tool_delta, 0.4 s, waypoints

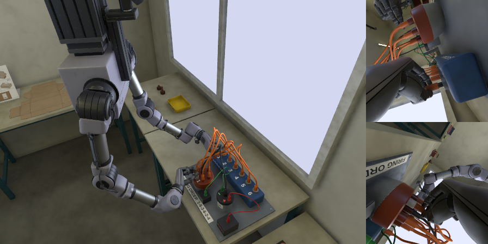R 2 1018 818, 86 7 50, -50 1 87, 4, tips 13 35 124, 21 55 125, 5 52 127, -12 43 56, -28 40 51. L 166 1039 992, 96 22 -19, 16 14 98, 8, tips 13 -34 124, 21 -57 125, 5 -57 125, -12 -43 56, -28 -40 51. Base. Camera 1983, -4 64 77, 100 6 0

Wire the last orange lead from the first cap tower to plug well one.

R502501499500500500496t509549470i498475487m500473482r500499501l500500500 L516505501499501500492t509454472i498526487m500524485r500500500l500501500 B500500500
